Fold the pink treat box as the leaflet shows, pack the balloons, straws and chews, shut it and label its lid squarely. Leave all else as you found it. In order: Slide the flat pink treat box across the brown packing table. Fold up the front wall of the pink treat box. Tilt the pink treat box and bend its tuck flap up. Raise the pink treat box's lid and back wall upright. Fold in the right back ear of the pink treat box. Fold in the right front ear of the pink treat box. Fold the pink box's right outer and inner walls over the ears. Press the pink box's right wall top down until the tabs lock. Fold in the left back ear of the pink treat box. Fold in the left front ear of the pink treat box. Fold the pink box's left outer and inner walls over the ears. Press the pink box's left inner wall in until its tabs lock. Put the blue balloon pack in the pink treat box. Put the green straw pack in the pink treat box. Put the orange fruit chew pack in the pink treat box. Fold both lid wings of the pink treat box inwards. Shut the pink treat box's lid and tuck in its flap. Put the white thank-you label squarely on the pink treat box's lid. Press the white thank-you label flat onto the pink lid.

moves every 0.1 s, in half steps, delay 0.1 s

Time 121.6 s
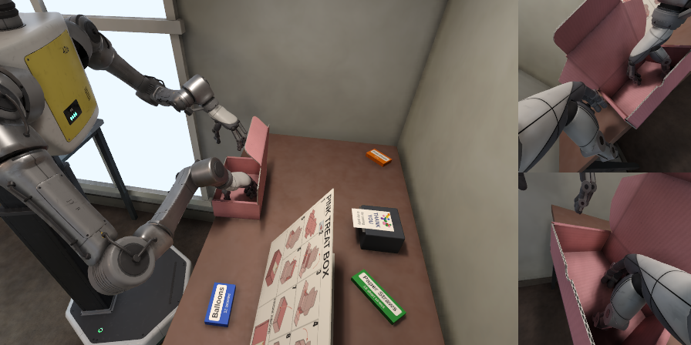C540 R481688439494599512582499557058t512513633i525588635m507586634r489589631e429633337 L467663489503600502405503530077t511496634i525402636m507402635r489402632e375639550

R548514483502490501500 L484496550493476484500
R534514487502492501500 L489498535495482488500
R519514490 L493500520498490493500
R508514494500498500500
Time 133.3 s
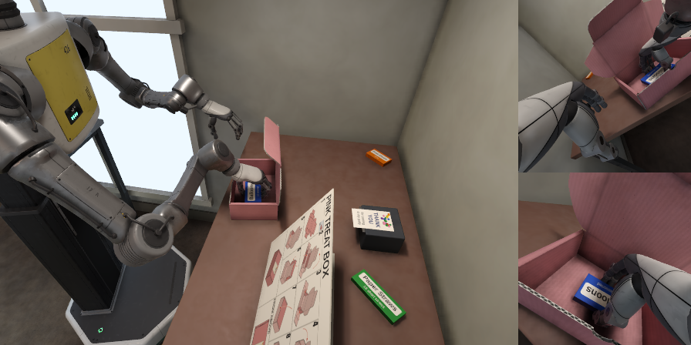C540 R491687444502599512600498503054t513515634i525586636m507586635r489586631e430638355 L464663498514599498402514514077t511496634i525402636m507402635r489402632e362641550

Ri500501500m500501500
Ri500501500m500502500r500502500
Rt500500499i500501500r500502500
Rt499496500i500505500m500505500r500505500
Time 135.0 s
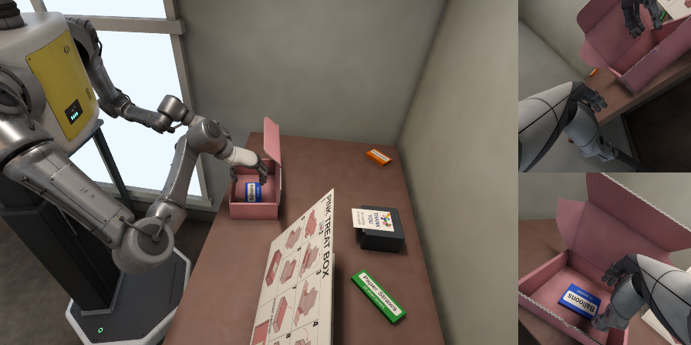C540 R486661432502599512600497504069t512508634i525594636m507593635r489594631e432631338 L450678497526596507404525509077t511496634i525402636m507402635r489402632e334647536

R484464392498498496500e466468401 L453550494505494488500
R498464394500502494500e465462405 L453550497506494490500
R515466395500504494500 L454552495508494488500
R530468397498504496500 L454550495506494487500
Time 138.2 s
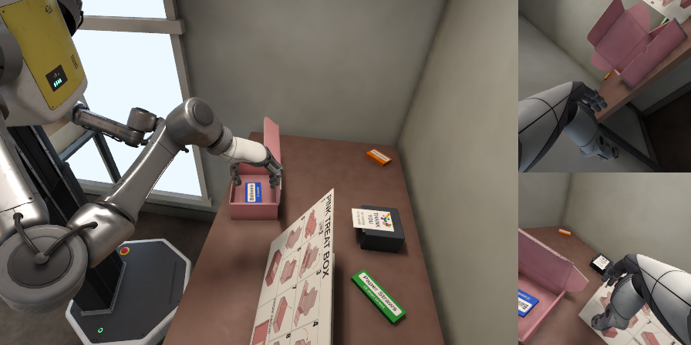C540 R495622391506599512600493504069t512508634i524594636m507593635r489594631e424588307 L432672496541590518409540505077t511496634i525402636m507402635r489402632e306621506

R499472502e497468503 L500474500e502464491
Le502482494
hold
hold
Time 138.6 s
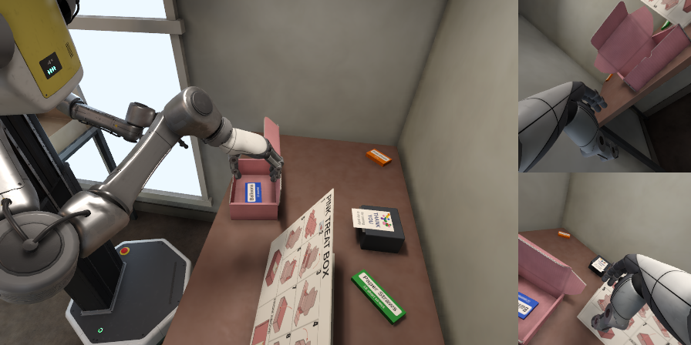C540 R495619391506599512600493504069t512508634i524594636m507593635r489594631e423584308 L432669495541590518409540505077t511496634i525402636m507402635r489402632e306617505

hold
hold
hold
B506503500
B516508499
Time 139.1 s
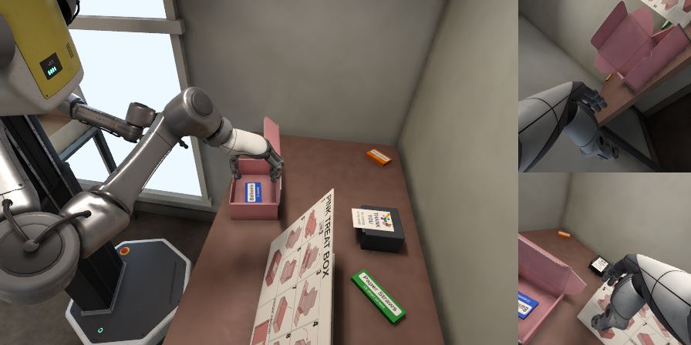C540 R495619391506599512600493504069t512508634i524594636m507593635r489594631e424584308 L432669496541590518409540505077t511496634i525402636m507402635r489402632e306617505

L500500503 B528514499
B537518499
B546523499
B552526498
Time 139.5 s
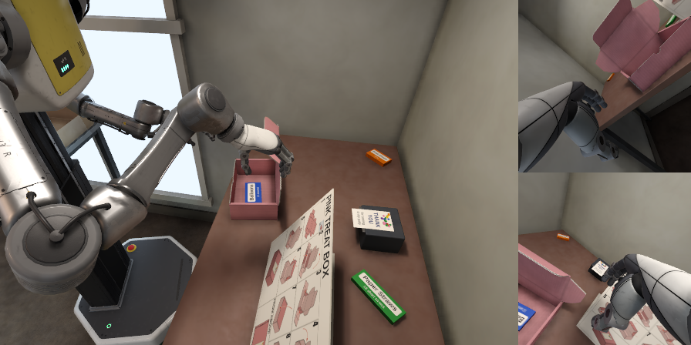C540 R506618398507599512600493503069t512508634i524594636m507593635r489594631e437584316 L444669502541590518409541505077t511496634i525402636m507402635r489402632e320617514

B557529498
R497498500 B561530498
B562531498
B561530498
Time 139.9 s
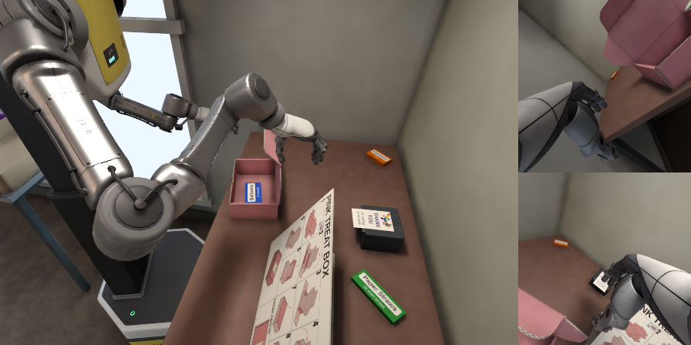C540 R529618411507599512600493503069t512508634i524594636m507593635r489594631e460584330 L467669516541590518409540506077t511496634i525402636m507402635r489402632e344617528

B557528498
B552525498
B545522498
B536518499
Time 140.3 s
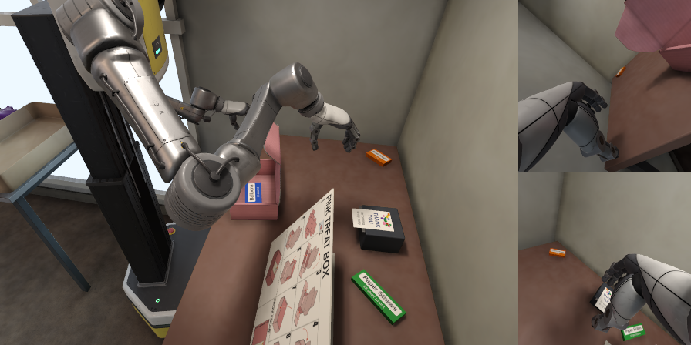C540 R551619424506599511600493502069t512508634i524594636m507593635r489594631e480584341 L490669529541590517409540506077t511496634i525402636m507402635r489402632e365616540

B526514499
B515508500
hold
hold
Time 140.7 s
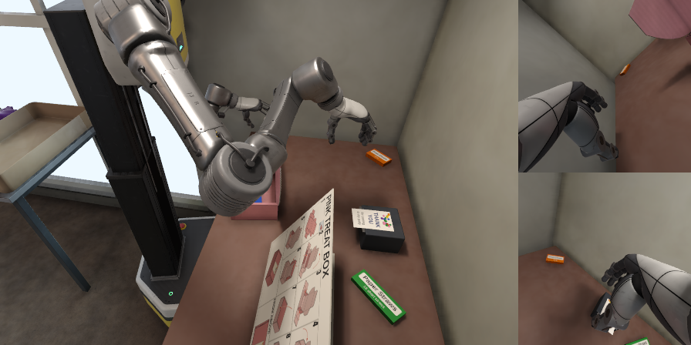C540 R560619429506599511600493502069t512508634i524594636m507593635r489594631e487584346 L499669534541590517409540506077t511496634i525402636m507402635r489402632e372616545

hold
hold
hold
hold
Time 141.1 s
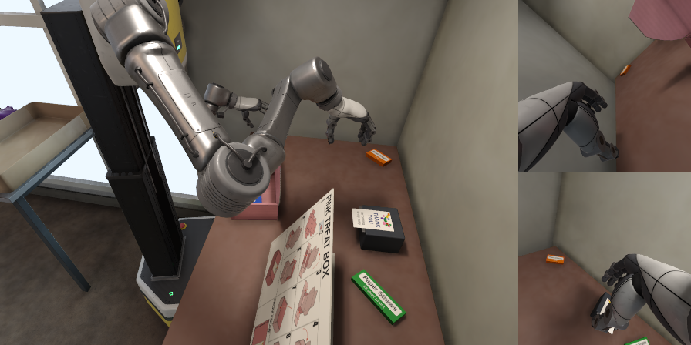C540 R559618428507599512600493502069t512508634i524594636m507593635r489594631e487584346 L499669533541590517409540506077t511496634i525402636m507402635r489402632e373617545

hold
hold
hold
hold
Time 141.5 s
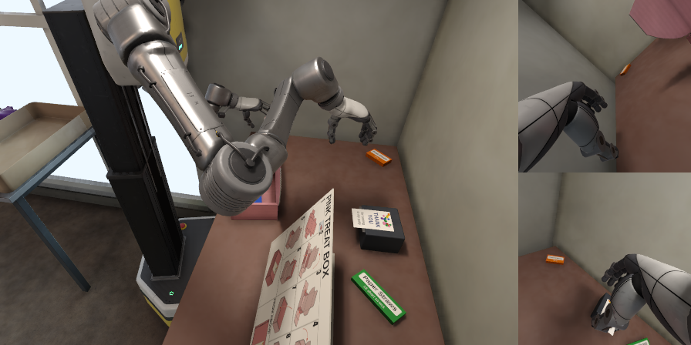C540 R560618429507599512600493502069t512508634i524594636m507593635r489594631e487584346 L499669534541590517409540506077t511496634i525402636m507402635r489402632e373616545

R501524464500494506500
R505548429498486512500
R512558405498484512500
R519552403501484508500
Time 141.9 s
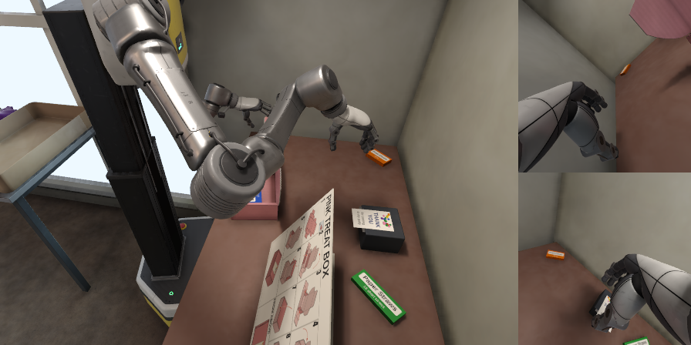C540 R561625419501599511600498508069t512508634i524594636m507593635r489594631e481579338 L499669534541590517409540506077t511496634i525402636m507402635r489402632e373616545

R529546404500486506500
R535542406499486504500
R538542409500486503500e495460478
R538540409499486502500
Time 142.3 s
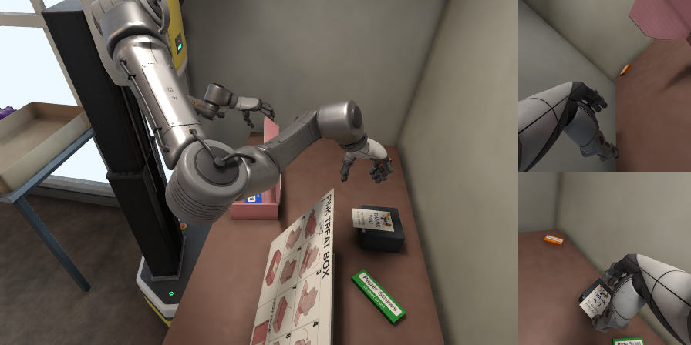C540 R567635400495599511598503519069t512508634i524594636m507593635r489594631e477571332 L499669533541590517409540506077t511496634i525402636m507402635r489402632e373617545

R539540407500486500500
R533542408500486500500
R528548408498486499500
R521554410500486497500
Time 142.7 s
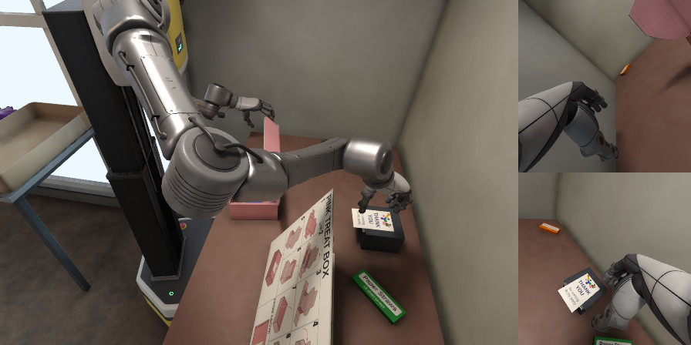C540 R575645380493599511595504529069t512508634i524594636m507593635r489594631e480566331 L499669533541590517409540506077t511496634i525402636m507402635r489402632e373617545

R513560417500484497500
R503566419501482496500
R493572421501482496500
R485576425501484496500
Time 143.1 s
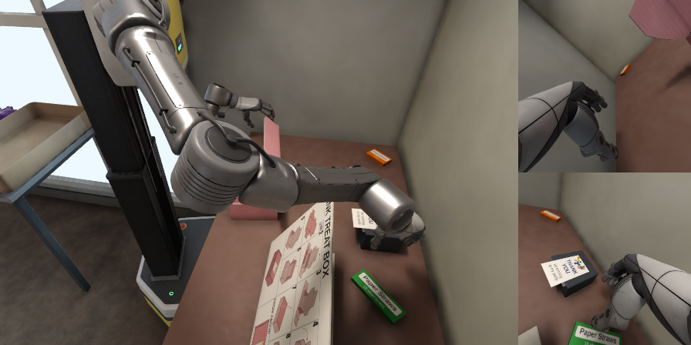C540 R578658362493599511591502541069t512508634i524594636m507593635r489594631e483567334 L499669534541590517409540506077t511496634i525402636m507402635r489402632e373617545

R480572434501484496500
R481562445501484496500
R485544461500488497500
R493524481
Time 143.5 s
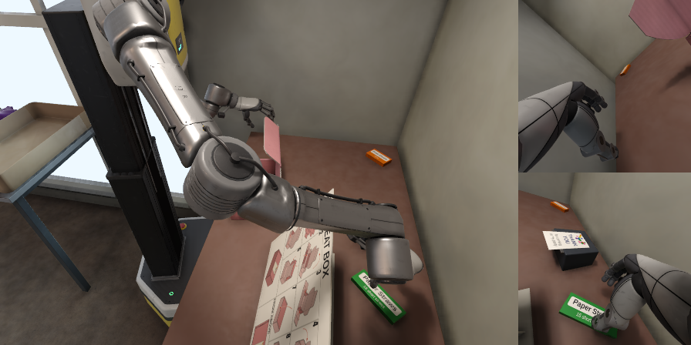C540 R575673349495599512586498550069t512508634i524594636m507593635r489594631e484579340 L499669533541590517409540506077t511496634i525402636m507402635r489402632e373617545

R495506493498498499500
hold
hold
R499498502
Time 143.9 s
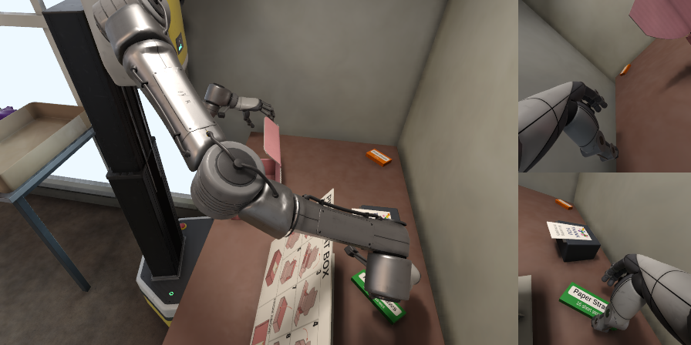C540 R575675347495599512586498552069t512508634i524594636m507593635r489594631e484580341 L499669534541590517409540506077t511496634i525402636m507402635r489402632e373617545

hold
hold
hold
hold
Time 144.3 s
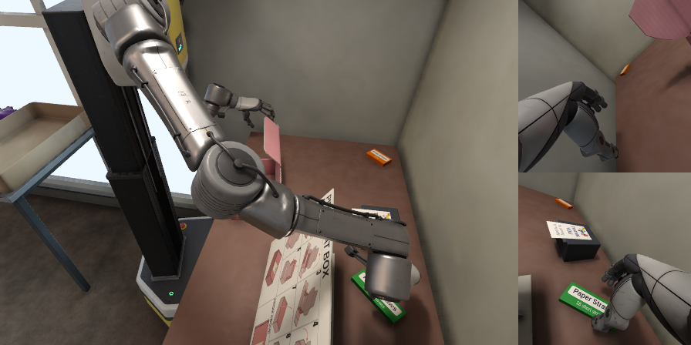C540 R575675347495599512586498552069t512508634i524594636m507593635r489594631e484580341 L499669533541590517409540506077t511496634i525402636m507402635r489402632e373617545

R497494503
hold
hold
hold
R498532506
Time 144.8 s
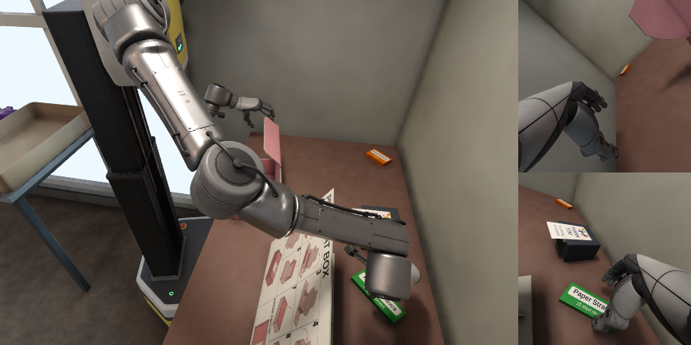C540 R575675347495599512586498552069t512508634i524594636m507593635r489594631e484580341 L499669533541590517409540506077t511496634i525402636m507402635r489402632e373617545

R495564509497502500500
R495572512
R498550506
R497526503
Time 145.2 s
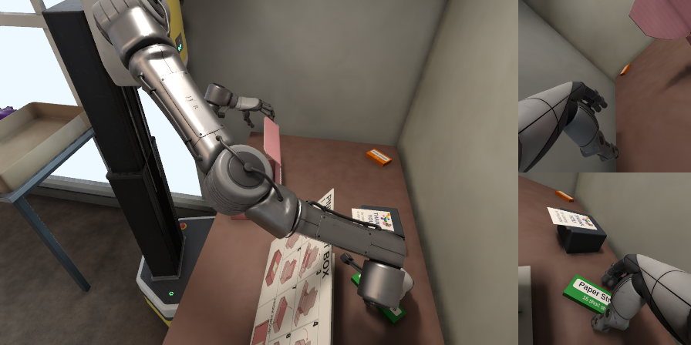C540 R574687349495599511586499551069t512508634i524594636m507593635r489594631e489588351 L499669534541590517409540506077t511496634i525402636m507402635r489402632e373617545

hold
hold
Rt500502500i500499500m499498500r500498500
Rt501505500i500495500m500494500r500495500
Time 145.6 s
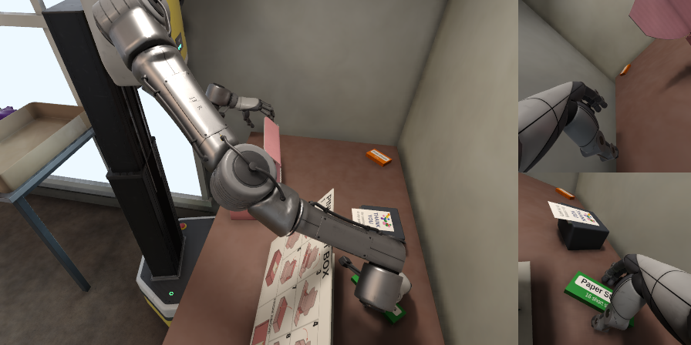C540 R574688348495599511586498551068t512509634i524593636m507593635r489593631e490589352 L499669533541590517409540506077t511496634i525402636m507402635r489402632e373617545

Rt501508500i500492500m500491500r500492500
Rt502510500i500490500m500489500r500490500
Rt502511500i500490500m500488500r500490500
Rt500499500i500499500m499500500r500495500
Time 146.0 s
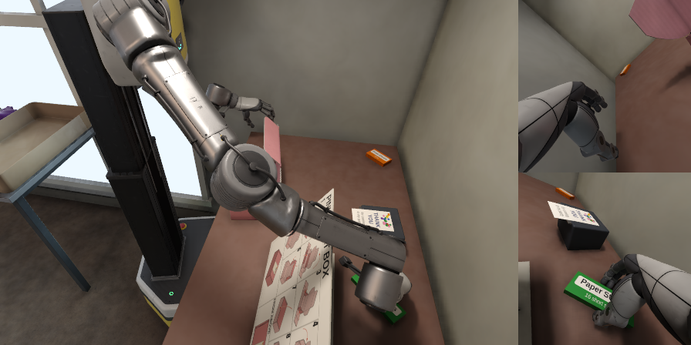C540 R574688349495599511586498551047t513519634i524582636m507582635r489582632e490589352 L499669534541590517409540506077t511496634i525402636m507402635r489402632e373617545

Rt500505499i500497499m499500500r500496500
Rt500510499i500495499m500499500
R497498503t501515498i500492499m500496500
Rt501513498r500497499
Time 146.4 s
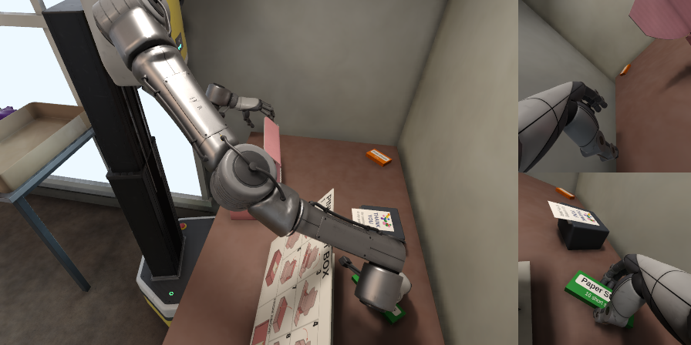C540 R574688349495599511586498551044t514521634i525581635m506581635r489580632e490589352 L499669534541590517409540506077t511496634i525402636m507402635r489402632e373617545

Rt501513498i499491499m500495500r500496499
Rt501513498
Rt501513498
R497492500t501514497m500496499
R500462500t501514497
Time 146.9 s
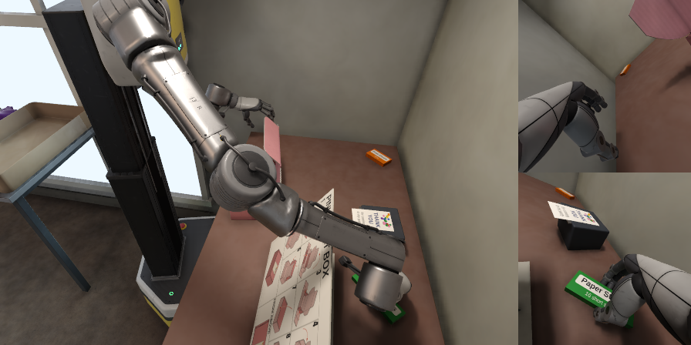C540 R574688349495599511586499551042t514521634i524580635m506580635r488579631e489588351 L499669534541590517409540506077t511496634i525402636m507402635r489402632e373617545

R503424500t501514497e469448437
R502398507500502500500t500514497e468426426
R501388514502504501500t500514498e473418433
R504386519502504501500t500514498
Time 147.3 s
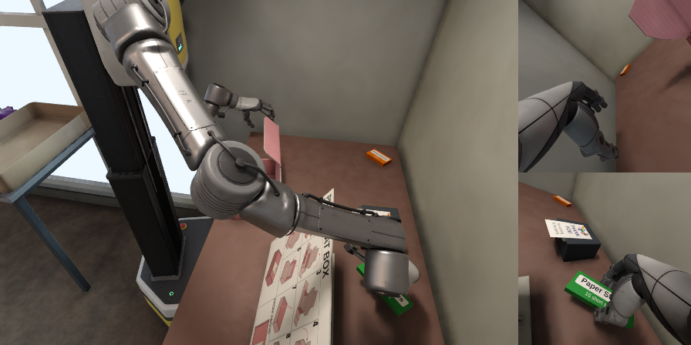C540 R575670349495599510587499550042t514521634i524580635m506580635r488579631e483575337 L499669533541590517409540506077t511496634i525402636m507402635r489402632e372616545

R507386519500504503500t500514498
R509384521t500514497
R507384519499504502500t500514497
R507384519499504502500t500514497e492426475
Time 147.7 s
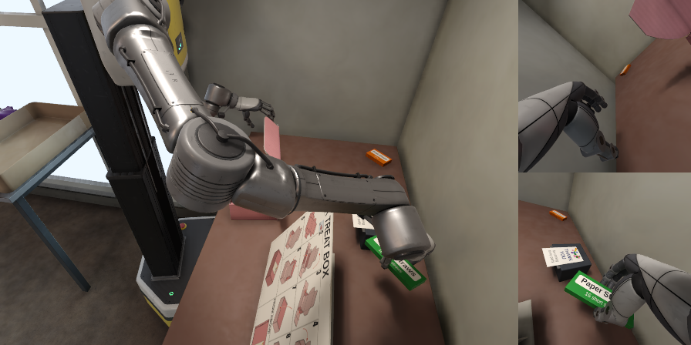C540 R577647353494599510588500547042t514521634i524580635m506580635r488579631e480559329 L499669534541590517409540506077t511496634i525402636m507402635r489402632e373616545

R502386520502504501500t500514497e494428479
R489388525502506501500t500514498
R474394528500510500500t500514498
R452406532501512498500t500514498
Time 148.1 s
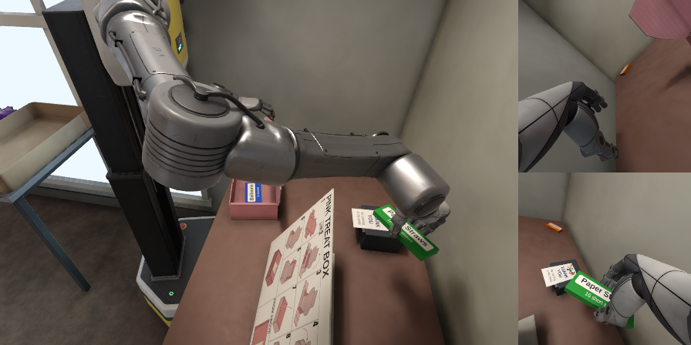C540 R576624357494599509590501543042t514521634i524580635m506580635r488579631e476543324 L499669533541590517409540506077t511496634i525402636m507402635r489402632e373616545

R431420536501514498500t500514497
R412440539501516498500t500514497
R401458539503516497500t500514497
R394474539504516495500t500514497
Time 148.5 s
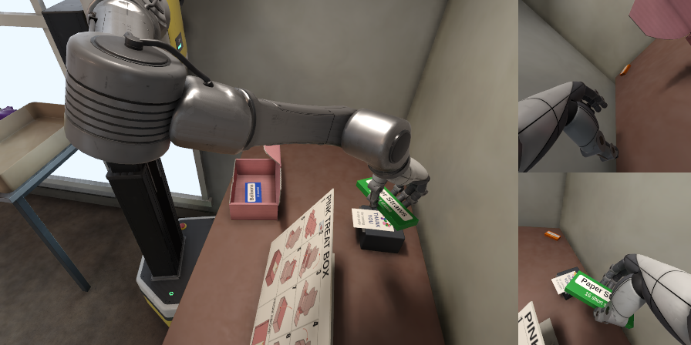C540 R559611364498599510595499533042t514521634i524580635m506580635r488579631e461529318 L499669533541590517409540506077t511496634i525402636m507402635r489402632e373616545

R388486536504516495500t500514497
R386496532504516498500t500514498
R389504526504514498500t500514498r500498500
R395514519503510497500t500514498
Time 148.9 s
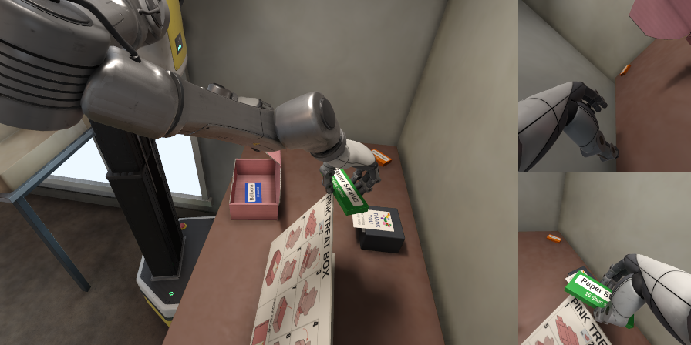C540 R537609370502599512598495521042t514521634i524579635m506580635r488579631e447518317 L499669533541590517409540506077t511496634i525402636m507402635r489402632e373617545

R399522514501508498500t500514497
R401530505502506501500t500514497r500497499
R402540498503504503500t500514497
R400552491t500514497
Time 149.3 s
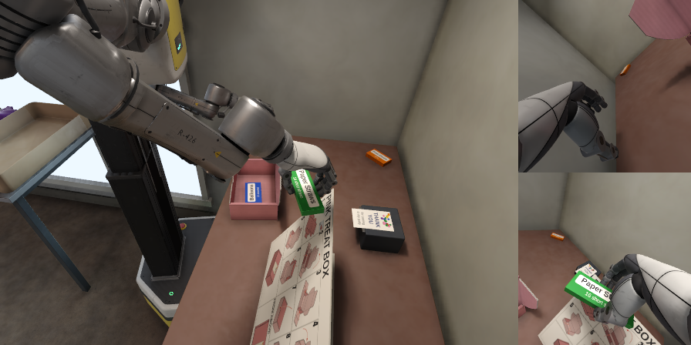C540 R517615372504599512598494517042t514521634i524579635m506580635r488579631e444507320 L499669534541590517409540506077t511496634i525402636m507402635r489402632e373617545

R400560488502502501500t500514497r500498500
R403564494t500514498
R409568509500502500500t500514498
R418568532500504497500t500514498
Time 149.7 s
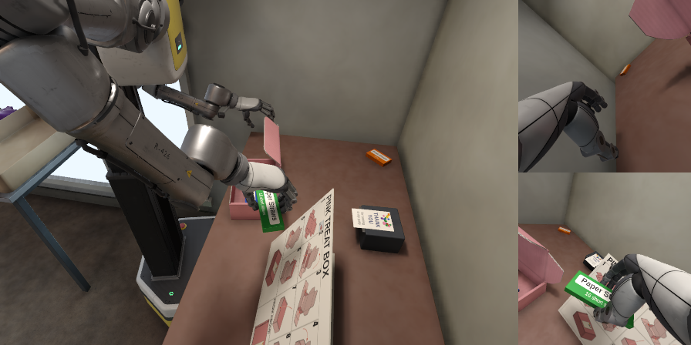C540 R498628371505599513599493515042t514521634i524579635m506580635r488579632e441511318 L499669533541590517409540506077t511496634i525402636m507402635r489402632e373617545

R429566556501504496500t500514497
R445562574501502493500t500514497e455632482
R461554590501502493500t500514497e458644494
R473548600501504493500t499514497e462656507
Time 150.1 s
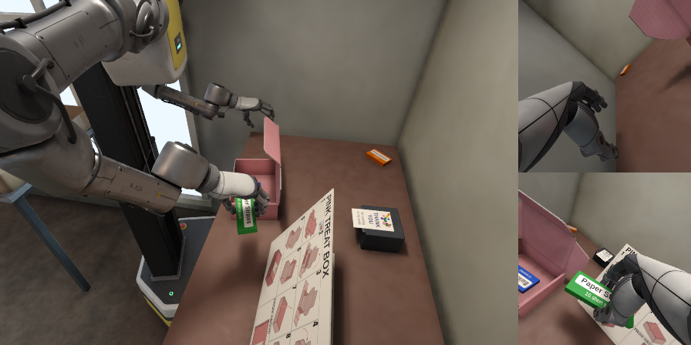C540 R487641385510599514598488513042t514521634i524580635m506580635r488579632e432538314 L499669533541590517409540506077t511496634i525402636m507402635r489402632e373616545

R482546605501504493500t499514498e463662521
R489542606501504493500t499514498e472660536
R495542605t499514498e483654551
R502540606500504500500t499514497e498646558
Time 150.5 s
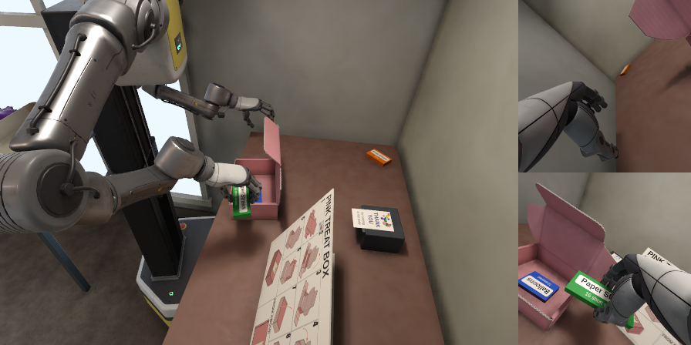C540 R484650406515598514598483510042t514521634i524579635m506580635r488579632e426571321 L499669534541590517409540506077t511496634i525402636m507402635r489402632e373617545

R506538607500504506500t499514497e510640572
R512536607499506510500t499514497e522632582
R517536606500506513500t499514497e533622591
R521534602498506514500t499514497e542608593
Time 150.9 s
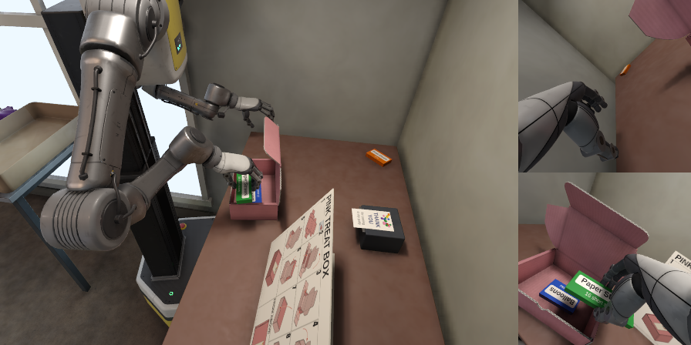C540 R486658428510599513599489506042t514521634i524580635m506580635r488579632e429599337 L499669534541590517409540506077t511496634i525402636m507402635r489402632e373617545

R522532595498504514500t499514498e543590591
R518522575500504513500t499514498e533566575
R508512546501502508500t499514498i500492499e521536547
R503506521t499514497
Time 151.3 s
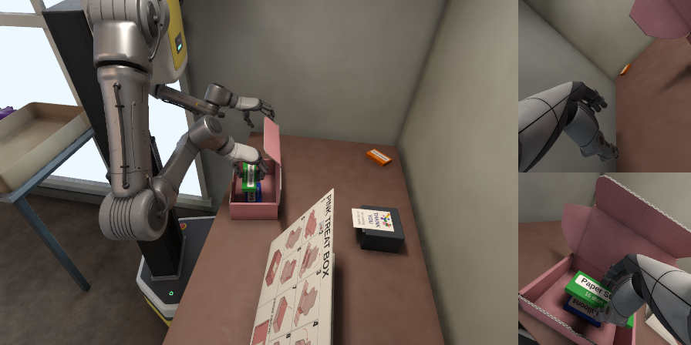C540 R489664444501599512600498503042t514521634i525579635m506580635r488579632e436613353 L499669534541590517409540506077t511496634i525402636m507402635r489402632e373617545

Rt499514497
R499500502500500500500t499514497
R498498499t499514497
Rt499514497
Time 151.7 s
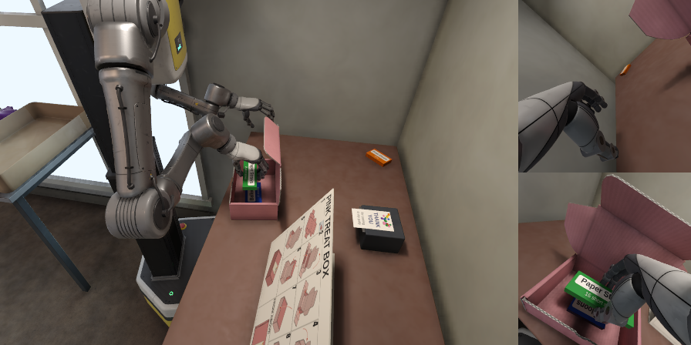C540 R489664445501599512600498503042t514521634i525579636m507580635r488579632e437614354 L499669534541590517409540506077t511496634i525402636m507402635r489402632e373617545

Rt499514497
Rt499514498
R500500500t499514498
R501502498t499514498
Rt499514497
